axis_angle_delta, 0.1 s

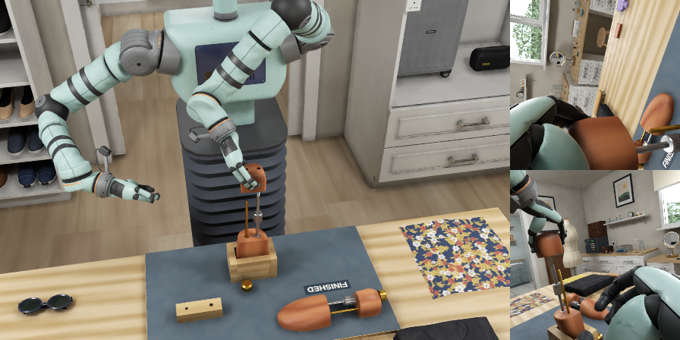R 328 -235 228, -19 86 -48, 89 35 28, 15, tips 14 20 91, 14 59 91, 5 37 62. L 410 -10 309, 5 56 -83, -100 2 -5, 49, tips 13 -7 105, 18 -68 105, 3 -69 105. Base. Camera 1423 -167 1153, -77 13 -62, 17 98 -1

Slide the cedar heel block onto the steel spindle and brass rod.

right position: 0.0 0.0 0.0; gripper: 1.5; thumb: 0.0 0.0 0.0; index: 0.0 0.0 0.0; middle: -0.1 0.0 0.0
left position: 0.2 0.0 -0.4; rotation: 0.85 -0.35 0.40 1.3; gripper: 3.4; thumb: 0.0 -1.9 -0.2; index: 0.0 1.0 -0.1; middle: 0.0 0.8 -0.2
base: 0.0 0.0 0.0
